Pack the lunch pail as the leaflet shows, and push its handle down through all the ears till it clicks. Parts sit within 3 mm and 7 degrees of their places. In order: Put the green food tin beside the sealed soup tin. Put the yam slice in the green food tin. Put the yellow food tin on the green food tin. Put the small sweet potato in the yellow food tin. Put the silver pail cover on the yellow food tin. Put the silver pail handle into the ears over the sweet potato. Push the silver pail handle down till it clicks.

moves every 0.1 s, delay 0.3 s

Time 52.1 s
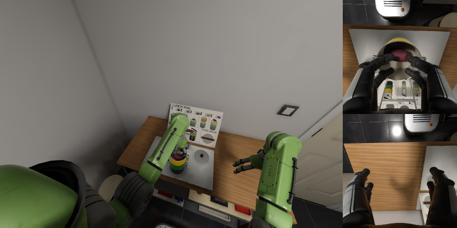C541 R599653311500600500404500529126t518426647i518574647m482574647r482426647e562613248 L507655342500600500404500529018t519517647i518482647m482480646r482519646e468610277

Lt500495500i500505500m500504500r500496500
L499499498m500503501r500496501
Lt500495500i500505500m500504500r500496500
Lt500495500i500505500m500504500r500495500
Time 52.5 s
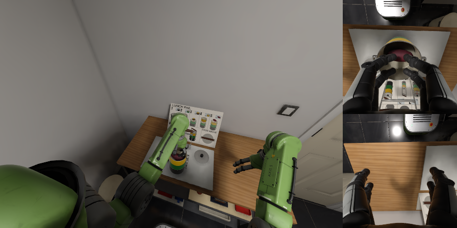C541 R599652311500600500404500529126t518426647i518574647m482574647r482426647e561612247 L507655342500600500404500529012t519514646i518486646m482484646r482515646e468612278

Lt500495500i500505500m500505500r500495500
Lt500495500i500505500r500495500
L499501499t500497500i500504500m500505500r500495500
L499507499m500505500r500496500
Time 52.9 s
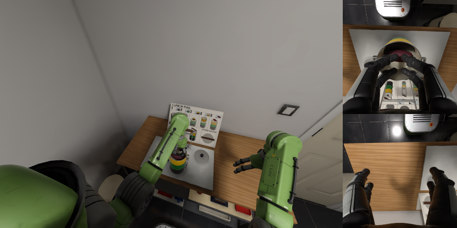C541 R599652311500600500404500529126t518426647i518574647m482574647r482426647e561612248 L507655342500600500404500529002t519509646i518490647m482487646r482511647e468611278

L499513499i500502499m500503500r500499500
L499513499t500495498i500508497m500505498r500494498
L499512499m500505497r500494497
L499510499t500495498i500508497
